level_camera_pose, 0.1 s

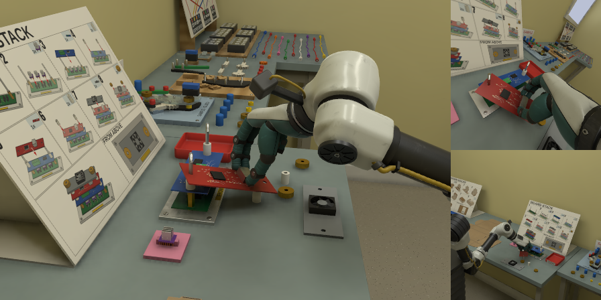R 43 316 652, -32 95 5, -33 -16 93, 26, tips 15 25 124, 23 66 125, 6 66 125, -10 40 61, -21 39 55. Base. Camera 372, 1 40 92, 100 -3 0
R511579413468595505467484593026t500500500i500500500m500500500r500500500l500500500 B500500500

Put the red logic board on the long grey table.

R511576413483598503465491593011t501511498i499495499m499494498r500500497l500500499
